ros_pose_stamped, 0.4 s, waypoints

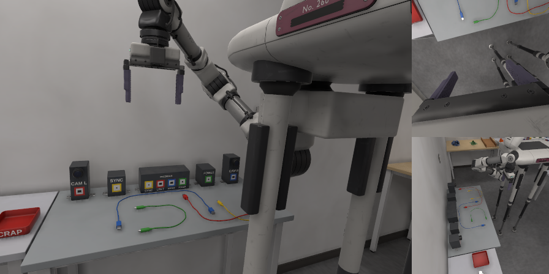R 343 334 452, 0 0 -100, 0 -100 0, 110. Base. Camera -228 430 468, 91 -38 -18, -38 -92 6
pose: {position: {x: 0.3429, y: 0.3342, z: 0.4517}, orientation: {x: -1.000, y: 0.000, z: -0.002, w: 0.001}}
gripper: {position: 0.1100}
base: {forward: 0.0000, left: 0.0000, turn_left: 0.000}

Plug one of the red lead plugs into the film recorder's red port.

pose: {position: {x: 0.3834, y: 0.2746, z: 0.4017}, orientation: {x: -1.000, y: 0.000, z: 0.000, w: 0.000}}
gripper: {position: 0.0700}
base: {forward: -0.0006, left: -0.0002, turn_left: 0.000}
